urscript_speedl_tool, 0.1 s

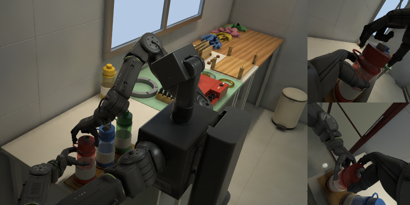R -149 742 909, 1 100 1, -99 1 16, 67, tips 13 -1 104, 20 79 105, 5 79 105, -8 33 53, -18 33 47. L -154 812 907, 85 31 43, 46 0 -89, 61, tips 13 -2 105, 20 -77 106, 6 -76 105, -9 -35 47, -18 -35 43. Base. Camera 1736, 7 51 86, 99 -13 0

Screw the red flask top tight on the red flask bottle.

speedl(in_tool([0.000, 0.000, 0.000, 0.00, -0.03, -2.10]), a=5) # right
rq_move(41) # right
set_thumb([0.000, 0.000, 0.000]) # right
set_index([0.000, 0.000, 0.000]) # right
set_middle([0.000, 0.000, 0.000]) # right
set_ring([-0.003, 0.000, 0.012]) # right
set_little([0.000, 0.000, 0.000]) # right
speedl(in_tool([0.000, 0.000, 0.000, 0.00, 0.00, 0.00]), a=5) # left
rq_move(108) # left
set_thumb([0.000, 0.000, 0.000]) # left
set_index([0.000, 0.000, 0.000]) # left
set_middle([0.000, 0.000, 0.000]) # left
set_ring([0.000, 0.000, 0.000]) # left
set_little([0.000, 0.000, 0.000]) # left
set_base([0.000, 0.000, 0.00])
